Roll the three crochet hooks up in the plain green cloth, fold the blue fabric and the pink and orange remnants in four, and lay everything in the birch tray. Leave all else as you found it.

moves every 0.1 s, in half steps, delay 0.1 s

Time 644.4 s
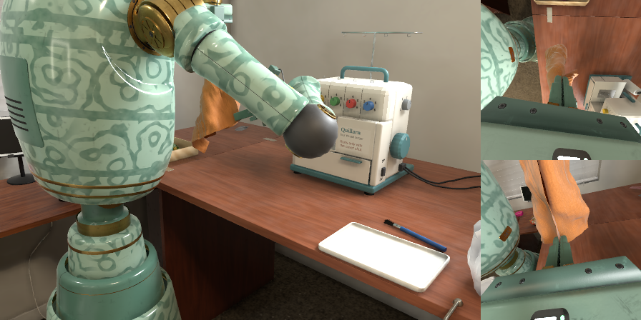C518 R500557519426534558562500579002e532542415 L483517533500600500583500555002e427449578

R500496497497502497500 L497500503
R500490494492504491500 L494502505
R499482490487506485500 L491504508
R501476489482506481500 L488506510
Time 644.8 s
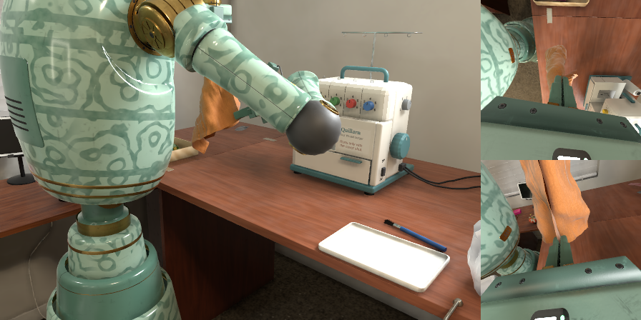C518 R500555518430542558564500577002e534538413 L482517534500600500583500555002e426449579

R501474486480506480500 L485508513
R501474486481508477500 L485508513
R500474484481508477500 L486508514
R501472486480508480500 L486508512
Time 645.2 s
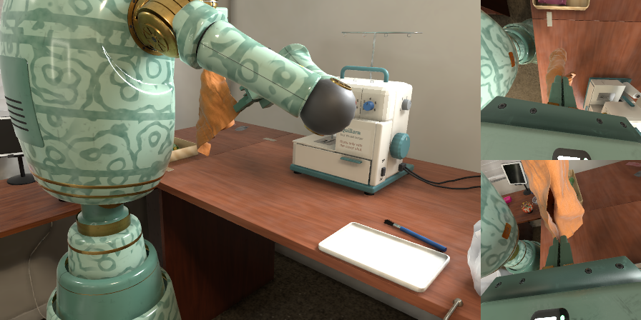C518 R500550515440558554568501574002e538531413 L480519537500600500583500555002e424450581

R503472485480508480500 L486508512
R501472486479506478500 L488508513
R498472486479506478500 L488508513
R498472486480508480500 L486508512
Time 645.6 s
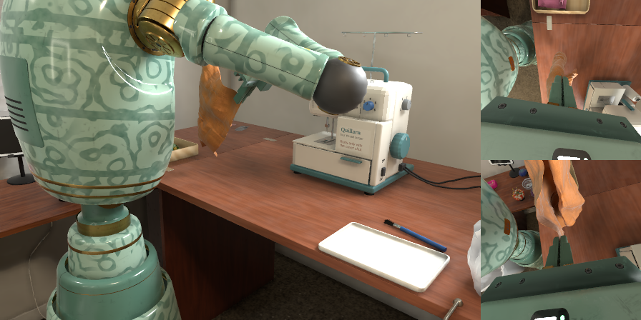C518 R500544512455577546572501570002e545521419 L477521540500600500583500555002e421451584

R498474486480508480500 L486508512
R497476487478508480500 L488508513
R497478490476508481500 L488510513
R497480490476508484500 L488510510
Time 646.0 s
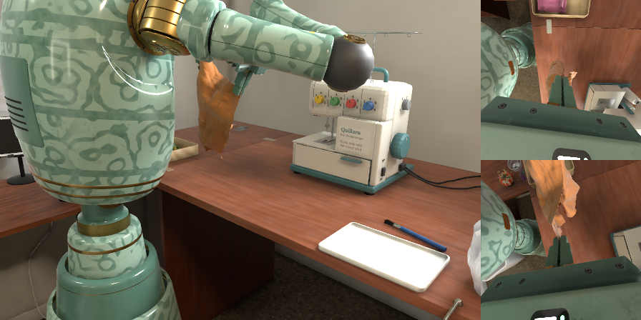C518 R500539509470589535576501565002e549512428 L474523543500600500583500555002e419453587

R495480488476508484500 L488510510
R495478488477508483500 L489510509
R494476490477508483500 L488512510
R494476490476508481500 L488512510
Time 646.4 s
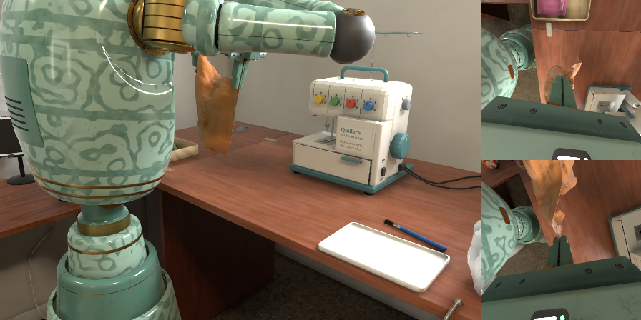C518 R499534506483597520579502561002e551500440 L472526545500600500583500555002e416455589

R494476490476508481500 L488510510
R494478487477508483500 L491510511
R495480488481506484500 L492508509
R496484493485504489500 L494506505e493498501
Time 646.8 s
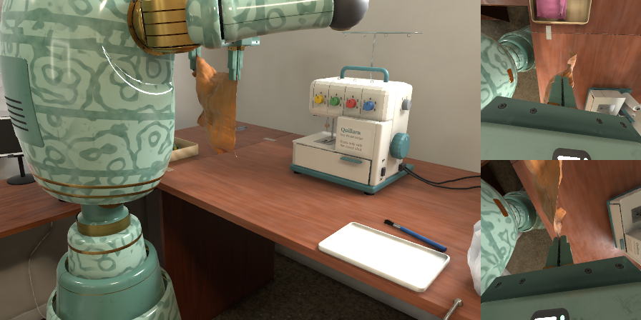C518 R498530504497600504583500556002e550486450 L470528548500600500583500555002e414456591

R497492497492502494500 L494504502
R499496498
L500498500
hold
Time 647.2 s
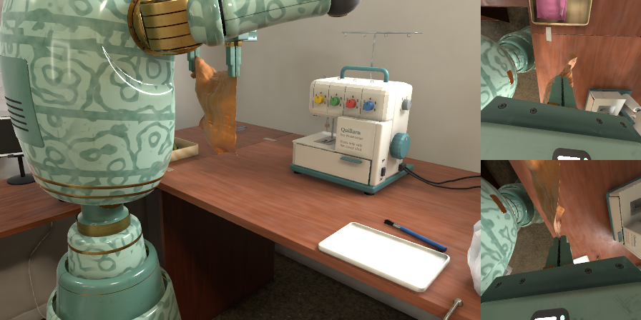C518 R498529503500600500583500556002e549483452 L469528548500600500583500555002e414456591

R499500498
hold
hold
hold
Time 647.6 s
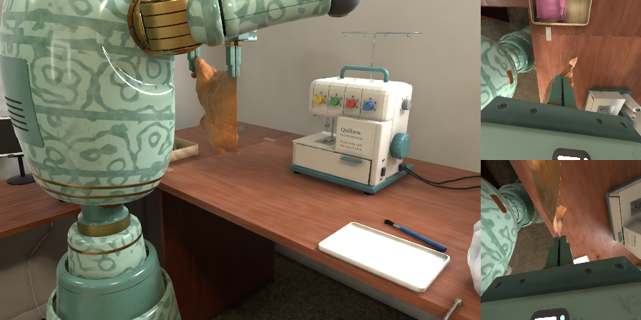C518 R498529503500600500583500556002e549483452 L469528548500600500583500555002e414456591

hold
hold
hold
hold
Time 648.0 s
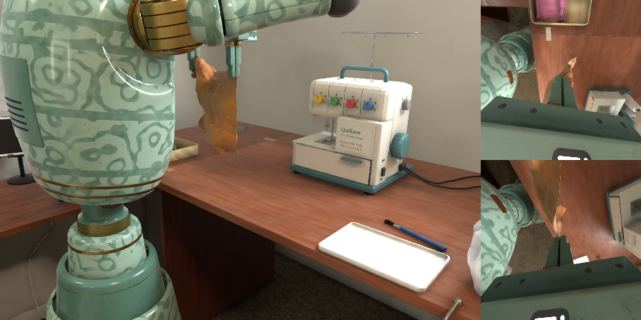C518 R498529503500600500583500556002e549483452 L469528548500600500583500555002e414456591

hold
hold
hold
hold
hold
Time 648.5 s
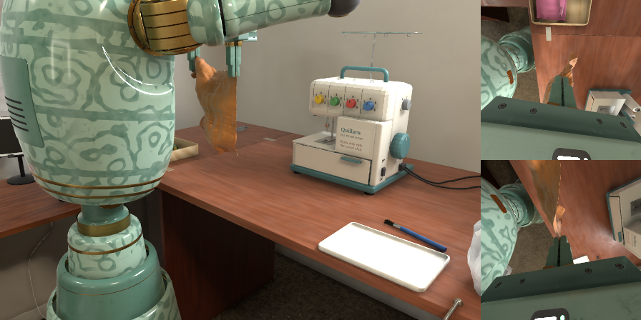C518 R498529503500600500583500556002e549483452 L469528548500600500583500555002e414456591

hold
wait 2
L499500498500492500500
L499500498500482500500
L498498501500474500500
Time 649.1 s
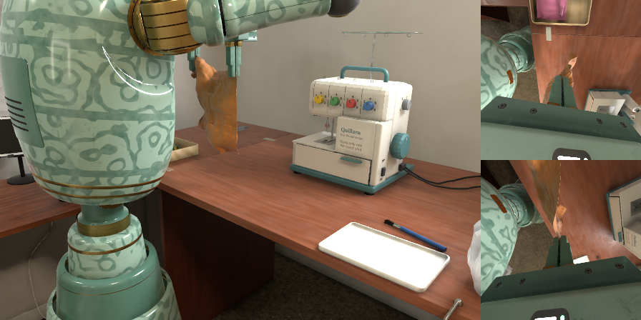C518 R498529503500600500583500556002e549483452 L469528548500600500581500559002e414455590

L498498501500468500500
L498496501500466500500
L497498500500466500500
L498498501500464500500
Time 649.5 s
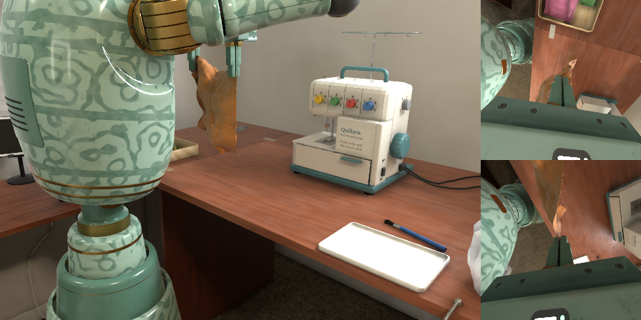C518 R498529503500600500583500556002e549483452 L469528549500600500565500576002e413452589

L498498501500464500500
L497498503500466500500
L497498503500466500500
L498498501500464500500
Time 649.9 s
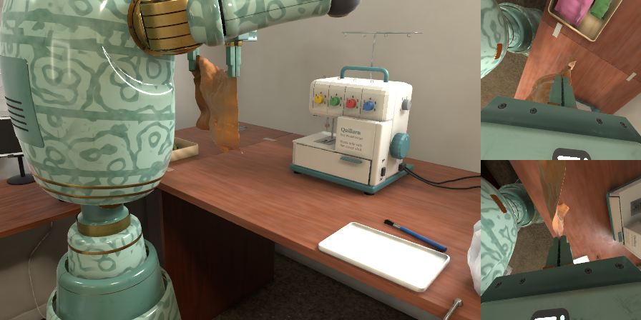C518 R498529503500600500583500556002e549483452 L469528549500600500543500590002e412449587

L498496501500466500500
R500500500500502500500 L497498500500466500500
L497498500500466500500
L498498501500466500500
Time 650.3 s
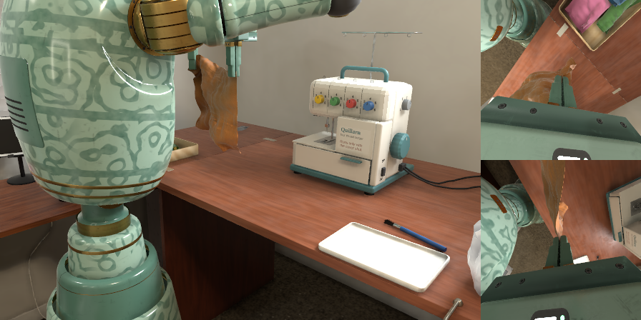C518 R498529503500600500583500555002e549483452 L469528549500600500518500598002e411446584

R499498498 L498498501500464500500e497498500
L498498501500464500500
L497498503500466500500e498504504
L498498501500466500500e497504505
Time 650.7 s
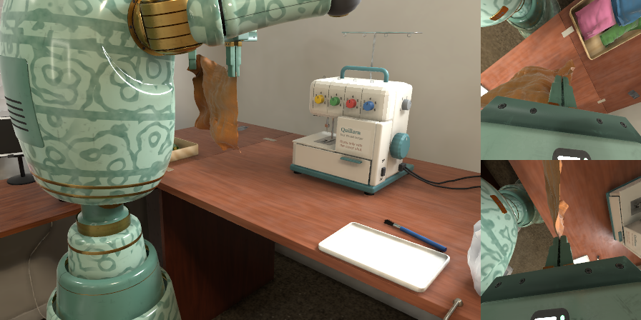C518 R498529503500600500583500555002e549483452 L468527550500600500492500600002e410446584

L498498501500466500500
L498498501500466500500e498500501
L498498501500464500500e498506507
L497498503500464500500
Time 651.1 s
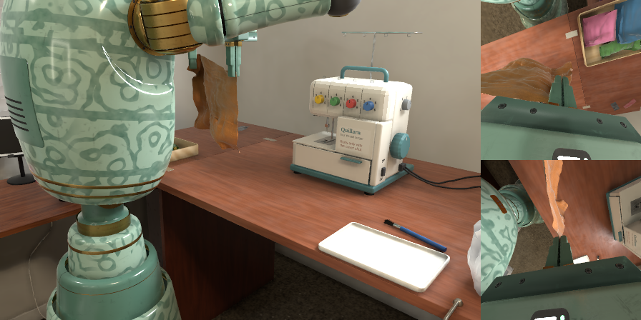C518 R498529503500600500583500555002e549483452 L468527550500600500467500594002e410446585

L497498503500466500500e497500500
L497498500500474500500e498504504
L498498501500482500500
Le500504503
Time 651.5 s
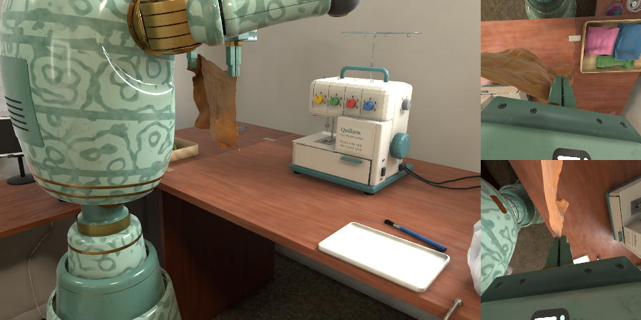C518 R498529503500600500583500555002e549483452 L468527550500600500447500585002e409446585

L500498500500496500500
hold
L499500498
hold
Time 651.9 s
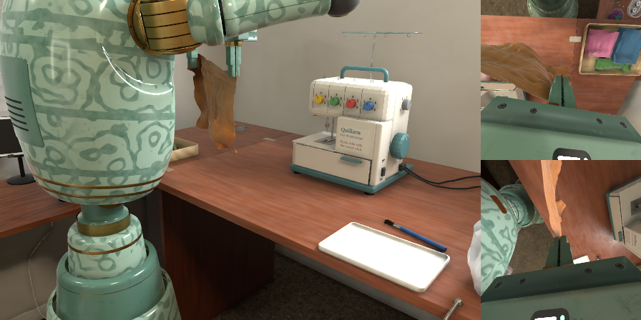C518 R498529503500600500583500555002e549483452 L468527551500600500444500583002e409447585

hold
hold
hold
hold
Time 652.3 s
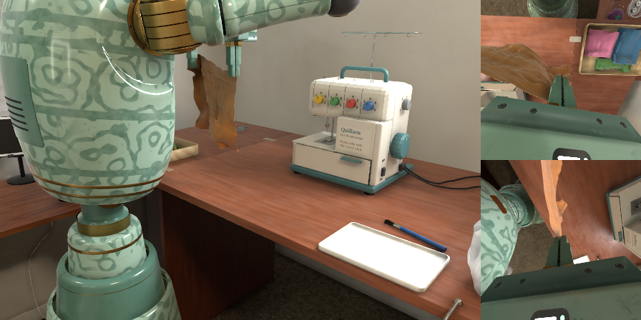C518 R498529503500600500583500555002e549483452 L468527551500600500444500583002e409447585

hold
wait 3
R504502505500498500500 L503502503500508500500
R509502508 L506504508500518500500
R516504513500498500500 L510508512500526500500
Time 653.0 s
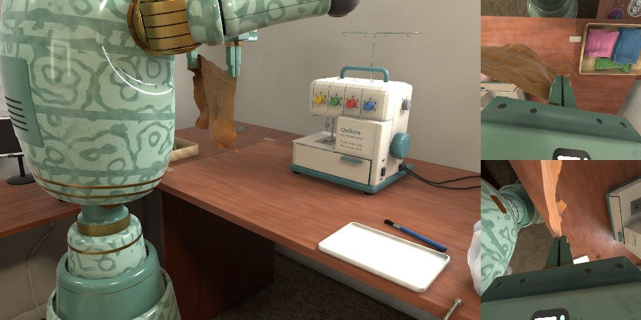C518 R498529504500600500583500556002e549483452 L468527551500600500448500585002e410448586

R520504514499498498500 L511510517500532500500
R521504516499498498500 L514510517502534499500
R521506516500496500500 L514510517502536499500
R521506516 L513510515500536500500
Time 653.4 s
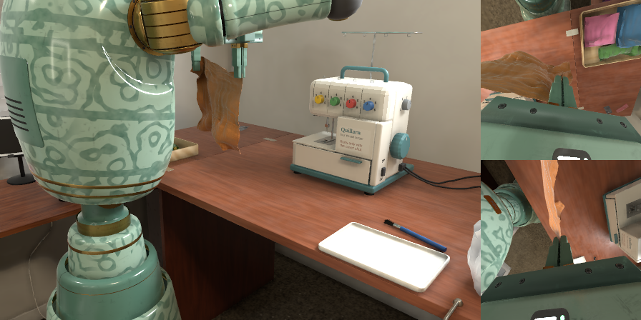C518 R502530507500600500582500557002e549485452 L471529554500600500466500594002e411452589

R521504516500498500500 L514512517500536500500
R520504517500498500500 L514512517500536500500
R519506516502496499500 L514512517502534499500
R520506514e501518504 L513512515502536499500
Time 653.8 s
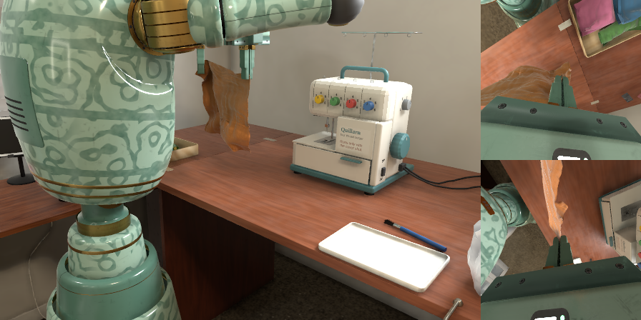C518 R507532511499600500581501559002e549488453 L474532558500600500496500600002e414459593

R520506514500498500500 L514510514500536500500
R519510516500498500500 L514512514500536500500
R519512516 L516514515500534500500
R521514516500498500500 L516518515500534500500
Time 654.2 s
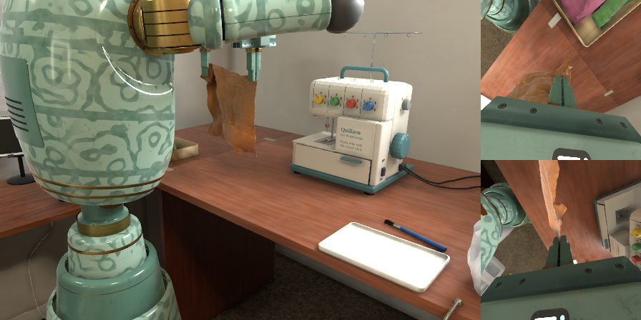C518 R511534515500600500580500561002e550491453 L478535561500600500523500597002e416465595

R521516516 L517520517500536500500
R521518516 L520522517502536499500
R520520514 L519522516502536499500
R520522514 L517522514500536500500
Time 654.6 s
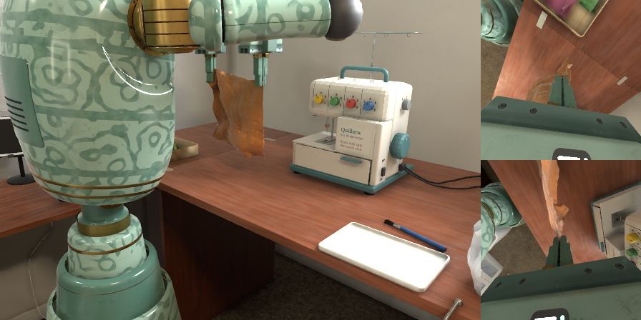C518 R516537518499600500579501561002e550495454 L482539565500600500547500588002e419472597

R517522514 L517522514500536500500
R517522514500500497500 L519522513499534498500
R515522511 L516522513499534498500
R512526508 L512528511502530499500
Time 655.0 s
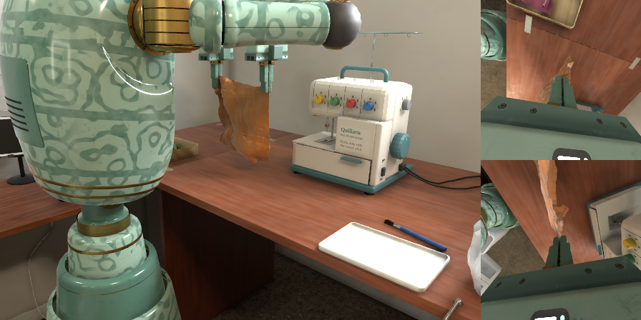C518 R520542521500600500579500561002e550499456 L486544568500600500569500573002e421479598

R508534506 L507534505502526499500
R499544498e497542497 L497544497500516500500
R485554489 L485552489
R472552479 L472552479
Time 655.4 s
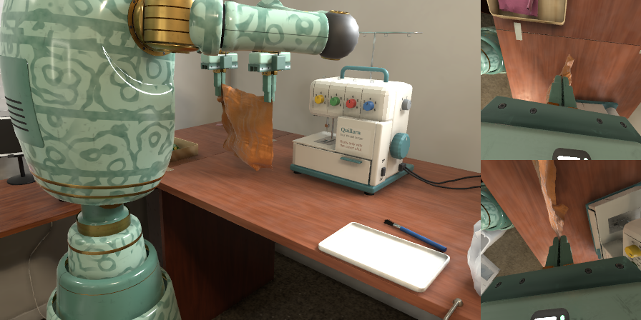C518 R521551522500600500579500561002e549507455 L487553569500600500579500561002e422485599

R463546471 L464546470
R459540467 L459540467
R457538465 L456536467
R456536467 L455534465
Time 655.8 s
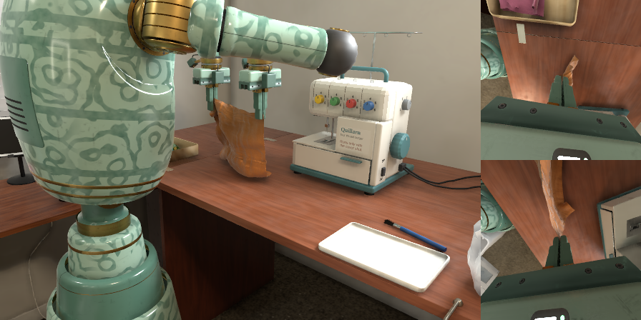C518 R513561516500600500579500561002e549513452 L479563563500600500579500561002e420490601

R456534467 L455534465500500500500
R455536465 L455534465
R455536465e492532491 L456536467
R455536465e491534492 L456536464
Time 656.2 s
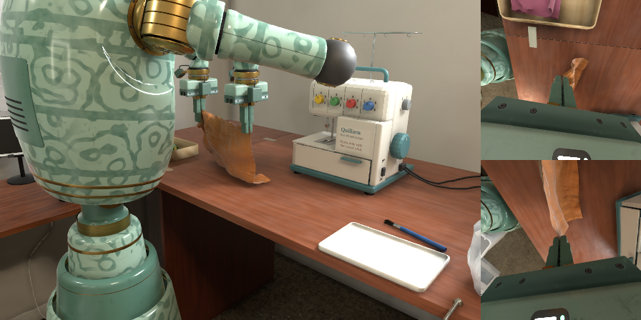C518 R504569508500600500579500561002e547519450 L469570556500600500579500561002e418494602

R456534467e490532495 L456536464
R457536465 L456536467
R456536467 L456534467
R456536467 L455534465
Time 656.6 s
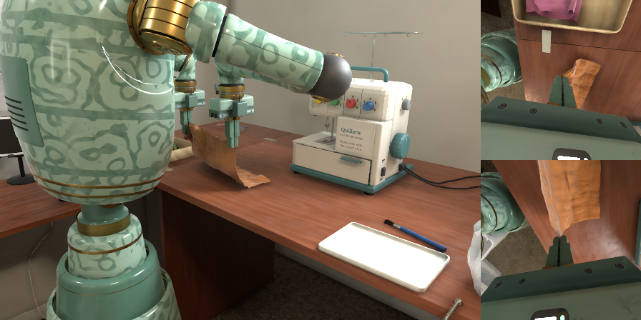C518 R494577501500600500579500561002e545526449 L460579549500600500579500561002e418500602

R457534468 L457534465
R467528473 L467528473
R476518481 L477518483
R488510489 L488508492
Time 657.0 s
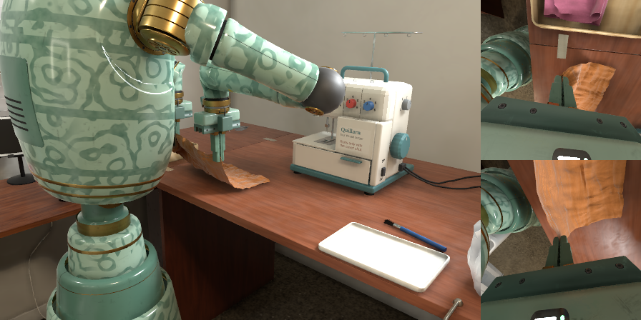C518 R486583495500600500579500561002e543531449 L452585542500600500579500561002e419505601

L495502497
L499500498
R500498500
hold
